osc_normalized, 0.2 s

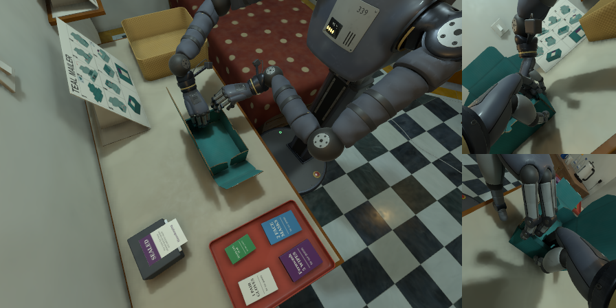R 518 -160 834, 0 -1 -100, -1 100 -1, 5, tips 13 41 122, 18 61 124, 4 61 124, -12 60 120, -27 61 110. L 432 -151 875, 42 -14 -90, -85 29 -44, 46, tips 15 -17 124, 21 -76 125, 4 -81 124, -13 -77 122, -27 -79 109. Camera 714 338 1513, -27 -39 -88, -85 52 3

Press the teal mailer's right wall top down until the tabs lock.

[0.008, 0.010, 0.015, -0.001, 0.000, -0.056, 0.85, -0.006, -0.060, 0.017, -0.008, 0.053, 0.012, 0.002, 0.030, 0.008, 0.000, 0.024, 0.000, 0.000, 0.019, 0.000, 0.000, 0.000, 0.000, 0.000, 0.000, 0.000, 0.35, 0.000, 0.000, 0.000, 0.000, 0.000, 0.000, 0.000, 0.009, -0.001, 0.000, 0.000, 0.000, 0.000, 0.000, 0.000]
